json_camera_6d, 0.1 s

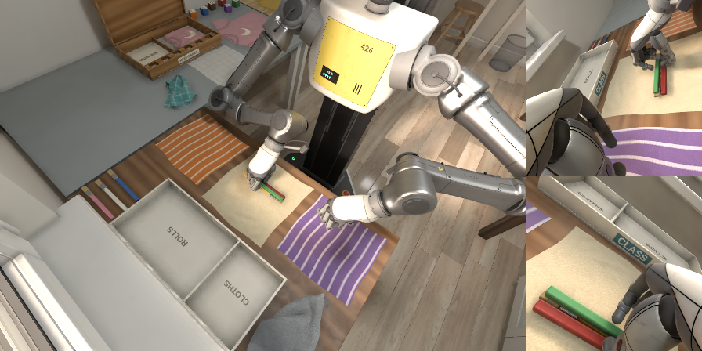R -6 30 895, -6 55 83, -67 59 -44, 8, tips 17 33 122, 18 69 124, 7 47 79, -11 43 71. L 197 126 727, -6 56 83, 99 10 1, 9, tips 17 -32 123, 18 -69 124, 7 -47 80, -11 -44 71. Base. Camera 774, 6 -56 -83
{"right": {"position": [-0.006, 0.030, 0.895], "rotation": [0.738, 0.586, -0.334, -0.672, 0.593, -0.444], "gripper": 0.008, "thumb": [0.017, 0.033, 0.122], "index": [0.018, 0.069, 0.124], "middle": [0.007, 0.047, 0.079], "ring": [-0.011, 0.043, 0.071]}, "left": {"position": [0.197, 0.126, 0.727], "rotation": [0.082, -0.826, 0.558, 0.995, 0.102, 0.005], "gripper": 0.009, "thumb": [0.017, -0.032, 0.123], "index": [0.018, -0.069, 0.124], "middle": [0.007, -0.047, 0.080], "ring": [-0.011, -0.044, 0.071]}, "base": [0.000, 0.000, 0.000]}

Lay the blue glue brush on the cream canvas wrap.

{"right": {"position": [-0.007, 0.026, 0.889], "rotation": [0.738, 0.586, -0.334, -0.672, 0.593, -0.444], "gripper": 0.008, "thumb": [0.016, 0.034, 0.122], "index": [0.018, 0.068, 0.124], "middle": [0.006, 0.047, 0.080], "ring": [-0.011, 0.044, 0.071]}, "left": {"position": [0.197, 0.126, 0.727], "rotation": [0.082, -0.826, 0.558, 0.995, 0.102, 0.005], "gripper": 0.009, "thumb": [0.017, -0.033, 0.123], "index": [0.018, -0.069, 0.124], "middle": [0.007, -0.047, 0.080], "ring": [-0.011, -0.044, 0.070]}, "base": [0.000, 0.000, 0.000]}
